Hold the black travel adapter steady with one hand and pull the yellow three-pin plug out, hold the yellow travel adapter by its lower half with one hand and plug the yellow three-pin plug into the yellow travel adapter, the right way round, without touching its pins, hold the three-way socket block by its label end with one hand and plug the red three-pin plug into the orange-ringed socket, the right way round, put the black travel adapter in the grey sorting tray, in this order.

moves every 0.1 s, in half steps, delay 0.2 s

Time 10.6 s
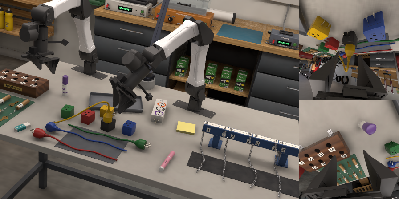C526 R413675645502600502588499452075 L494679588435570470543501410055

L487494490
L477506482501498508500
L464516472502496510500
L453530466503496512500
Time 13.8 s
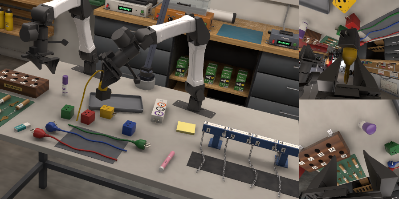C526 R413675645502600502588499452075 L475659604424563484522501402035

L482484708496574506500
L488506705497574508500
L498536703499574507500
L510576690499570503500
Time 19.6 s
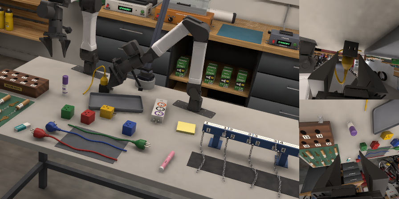C526 R425659648512596473599488498054 L479692670417555511489504401058

R624510545456378473500 L467490503500504511460
R625518542451378471500 L470486502500502511460
R627530543445380469500 L475486502499502509490
R628544545444382465500 L477486501501502508490
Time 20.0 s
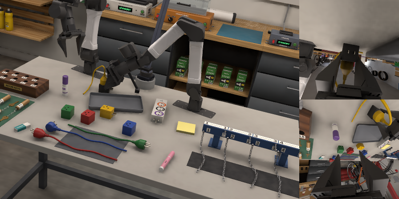C526 R440659655536589471585482549054 L477694671417554512488504401040

R627566548440388461500 L478486501501502508490
R621582544438394457500
R601592533442412457500
R579588521450432460500
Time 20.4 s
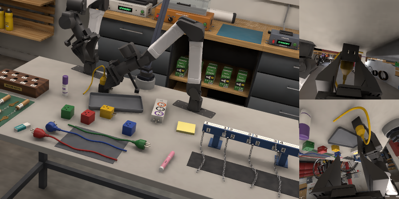C526 R456667664561577481547484587054 L476694671417554512488504401040

R554562503459454470500
R533536490467470479500
R521516482
hold
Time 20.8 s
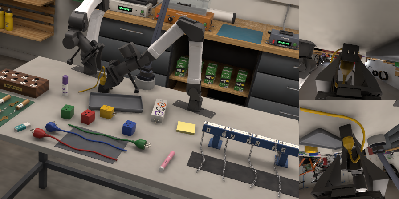C526 R467680670577563492517492598054 L476694671417554513488504401040

hold
hold
R511516500504498498500
R512530503512500502500
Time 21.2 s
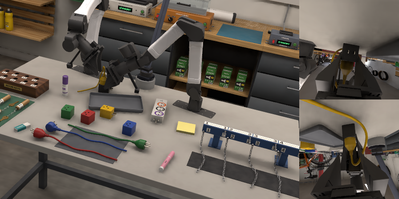C526 R467681668579561491512499599054 L476694671417554513488504401040

R520548507515502504500
R527558506518504506500
R529556503511504506500
R528548494504506505500
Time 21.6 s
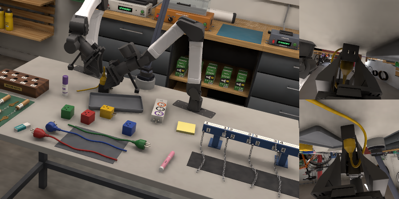C526 R469683669579561494511496599054 L476694671417554513488504401040

R524540490 L478486499
R519532489
R520532487493500503500
R522532484494496501460
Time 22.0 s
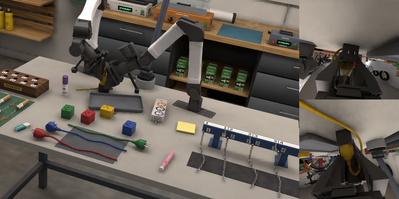C526 R472688670578562494514491599054 L476694671417554513487503401040

R522530484493494499460 L478486499501498508500
R520530481490494498460
R524526494499498494490
R524526494499498494490
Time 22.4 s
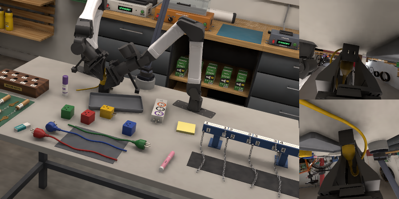C526 R472688669576565492515495599033 L477694671417554514486504401040

R524526494499498494490
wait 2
R517494478490498491500 L537560491493500475500
R511462460477500488500 L602630480489502439500
R517424438461498480500 L687674465483502405500
R523386416442498471500 L773712451474504369500
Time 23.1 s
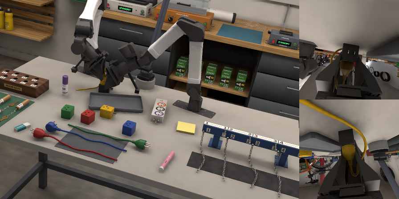C526 R472688669576565492515495599033 L477694671418555515485504401040

R530350392423496463500 L858748436468504333500
R539318372409496454500 L925774420462506305500
R544306370404494450500 L940780414460506300500
R547314377408494448490 L917762417462506310500
R533386420439492465476 L854726428466506339500
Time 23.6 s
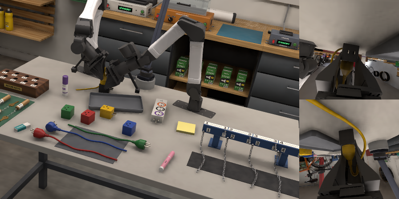C526 R473686668578562490514498599025 L480697672420559516485506401040

R528416434452492470500 L842720429468506344500
R524422433 L841718432
hold
hold
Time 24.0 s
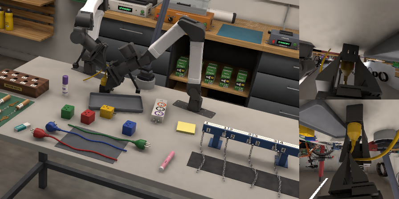C526 R475675663582554481516511598002 L481698671422560514486506401040

hold
R500500500500500500500 L500500500500500500500
hold
hold
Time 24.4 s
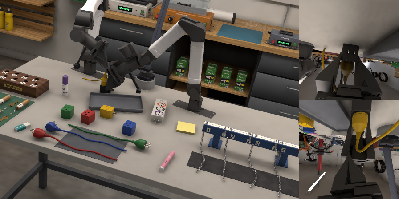C526 R476672660585547478515517597000 L481698671422561514486505401040

hold
hold
R489490489500504500500 L510526509503502492519
R475478476500508500500 L511524506503502492500
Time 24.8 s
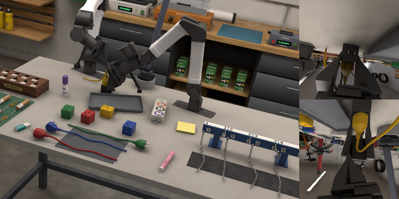C526 R476672659585547478516517597000 L480694669420558512488504401040

R447450453496518502500 L513520505
R422422429488524503500 L516512502
R419414428486526504500 L525500498502498495500
R430424443488520503500 L538484492
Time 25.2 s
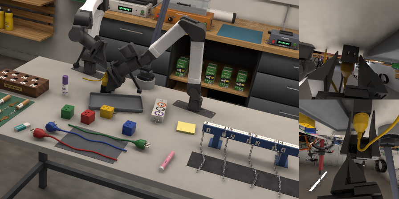C526 R474671658585548476519516597000 L479695670420559513487504401059

R457452471494512502500 L554466490499496494500
R480476489 L562446487
L554446488499494498500
L544464490499496498500
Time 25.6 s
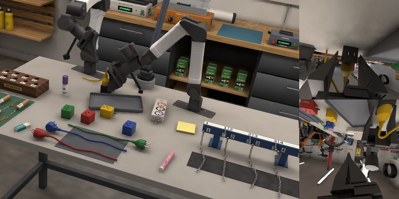C526 R463659647579547461530524592000 L482694669421560512487504401059

L530482494498498501500
L515494500495502504500
L508494503496502506500
L502488506495504509500
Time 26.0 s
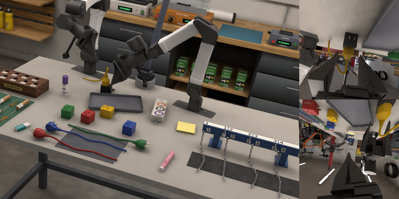C526 R463659648579547462531523592000 L485684668418556512488504401059

L499484507
hold
hold
hold
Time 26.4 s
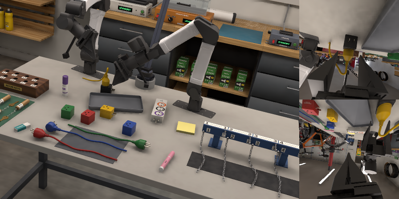C526 R463659648579547462531523592000 L486685669418556512487503401059

R503506512508496503500 L498512496501500502500
R511524530520490507540 L497534493504498498500
R525564568539480509540 L488550492506496498500
R533606603556470515540 L477560492
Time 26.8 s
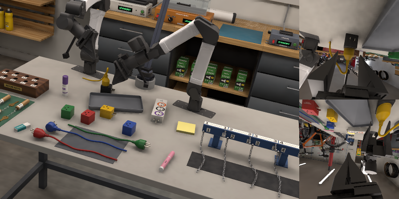C526 R463659648580547462531522593000 L486684669417555512487503401059

R536636615559466516528 L463554496504498500500
R529650614553466517500 L452534501505498507500
R516622587539472516500 L451514503505500511500
R503580553 L453502507
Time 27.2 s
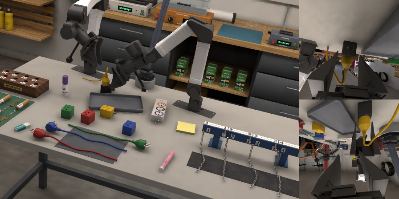C526 R468670658581556482519504598054 L484692668419557512488503401059

R497544523507486510500 L459492505
L465486504505500511460
L470482502504500509460
L475484502503500507460
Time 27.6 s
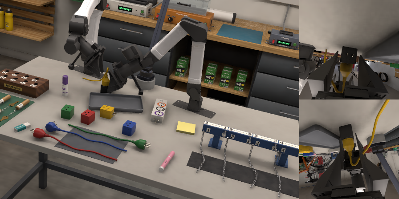C526 R469681667579561496511491599054 L481696668418556512488503401059

L477486501503500507490
L477486501503500507490
L478486501503500507490
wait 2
R503518503500498504500
R512524502498502505500
R522536501501504506500
R530544500501506508500
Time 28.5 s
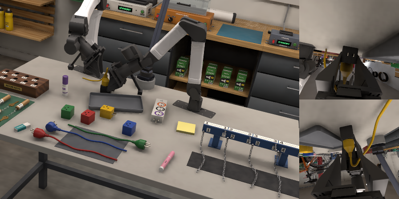C526 R469682667579561497511492599054 L480695668418556512488504401040

R530546494
R528546488499508509500
R520544487
R514538487501508506500
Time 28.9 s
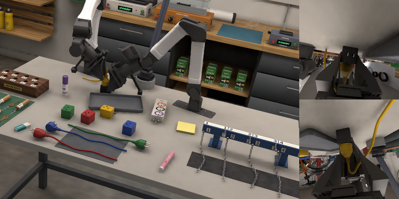C526 R473687668579562498510491599054 L480695668418556512488504401040

R509528490
R509524490498502505460
R509522490495498504460
R510522487494498502460
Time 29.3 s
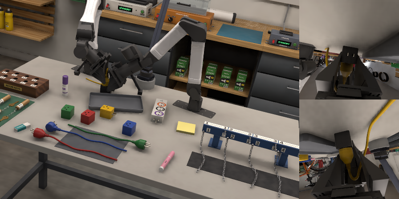C526 R475690668577563496514489598054 L480695668418556513487503401040

R514518503504500498490
R514516503504500498490
R514516503504500498490
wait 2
R514490481491500493500 L541556489496500476500
R515462459477500488500 L607620476491500443500
R521424437460498478500 L683666461487502408500
R526384415442496471500 L762706446481502373500
R535344389423494461500 L842740434473504342500
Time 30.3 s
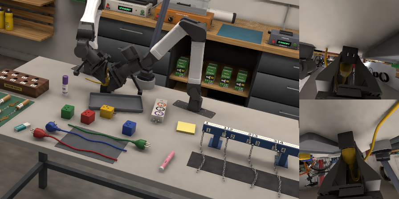C526 R475691666576565494514492599035 L480696668418556514487505401040

R545308372408492453500 L908764425468504314500
R552296373404490448500 L922768423467502307500
R556296378406490444500 L906758426468502314500
R549326390418492450500 L834718437473498346500
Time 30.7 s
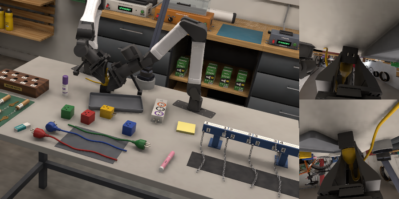C526 R475689665577563493514494599035 L482697668420558515485505401040

R540364405431494462500 L750678454479498381500
R528418423450496476500 L666636470485500419500
R513488468483496492500 L594604481489500450500
R507514486497498497500 L568592491492502462500
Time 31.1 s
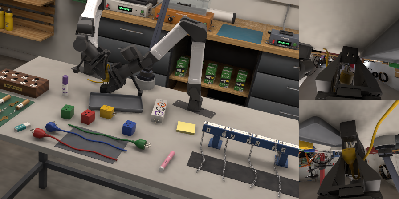C526 R476681660580558484515506599035 L483699667422561514486505401040

R506516489 L565594494492502462500
R507512491497498497500 L566596496494502461500
hold
R507508491
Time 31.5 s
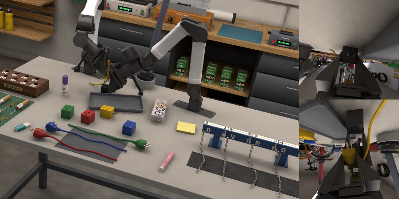C526 R477680658581556483515509598035 L482696666420558512488504401040

hold
R505508491497498497500 L570596496493504459500
R492504497503498501500 L555580496495502467500
R476502506509498505500 L540562498496502476519
R458498518519496509500 L532554497498502479500
R443486533526494510500 L526538495498500486500
R434478539527492512500 L520522496498500490500
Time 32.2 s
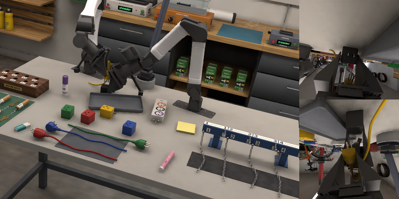C526 R476681658580557483515508599035 L482697666420559512488504401055

R440480548528488510500 L520514496499500494500
R458488549525488507500 L524496496500498496500
L532472493502498499500
R488494529 L535436489501500502500
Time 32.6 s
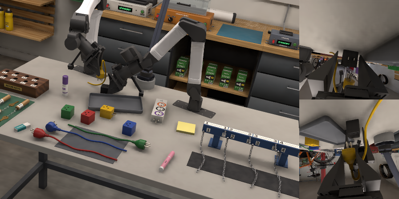C526 R468679660578562489516498599035 L482698666420559512488504401059

L532400482501502506500
L523374462497504503500
L517370434492508497500
L510388391487512484500
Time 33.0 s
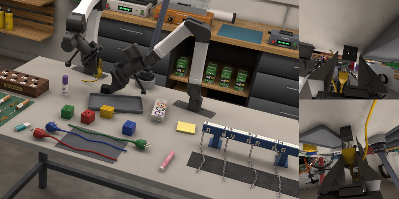C526 R466679665578563497512490599035 L484692665419558512488504401059

L515416357484518474500
L530456331484524468500
L545496320488528466500
L550544326493534473500
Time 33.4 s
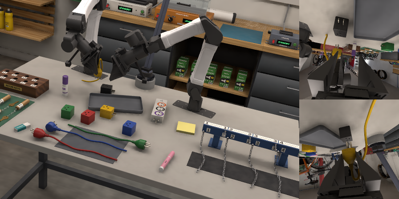C526 R466678666578563498512489599035 L482672652417556510489501401059

L551580341498536479500
L555610365504536489500
L554622392507534497500
L541608428506530504500
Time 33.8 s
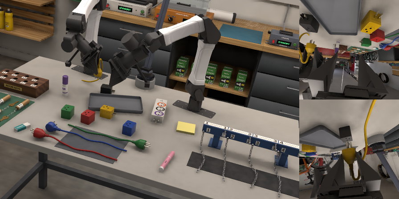C526 R466678666578563498512489599035 L486671622424564508486496401059

L530590463
L515562489501522508500
hold
hold
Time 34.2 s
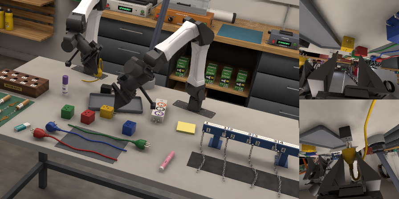C526 R466678666578563498512489599035 L495687606428567517478501403059

hold
L491518508503506503500
L489532515506502499500
L477546518506502499500
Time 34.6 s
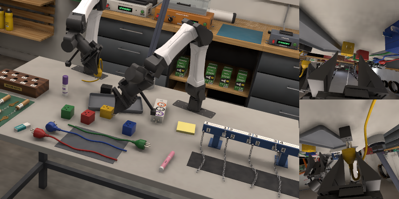C526 R466678666578563498512489599035 L495690606427565520472499404059

L467556520504502500500
L461560521502502499500
L462558518
L467550510
